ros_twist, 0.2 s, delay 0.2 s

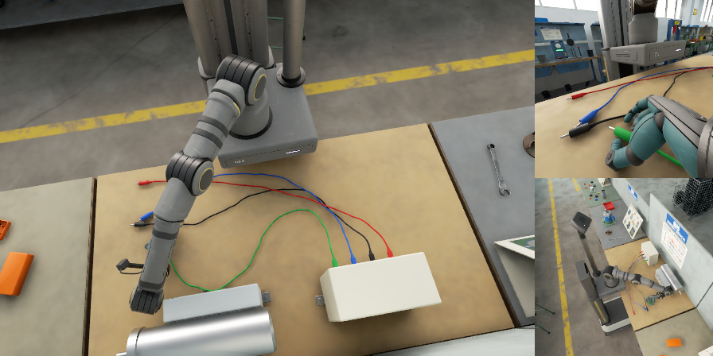R 320 -312 2, -63 -44 -64, -58 82 0, 21, tips 14 15 90, 14 60 91, 5 37 58. Base. Camera 616 -18 918, -41 5 -91, 19 98 -3

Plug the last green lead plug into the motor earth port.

twist: {linear: {x: -0.035, y: 0.016, z: 0.087}, angular: {x: 0.00, y: 0.00, z: 0.00}}
gripper: {position: 0.018}
thumb: {thumb_x: 0.000, thumb_y: 0.000, thumb_z: 0.000}
index: {index_x: 0.000, index_y: 0.000, index_z: 0.000}
middle: {middle_x: 0.000, middle_y: 0.000, middle_z: 0.000}
cmd_vel: {linear: {x: 0.000, y: 0.000}, angular: {z: 0.00}}
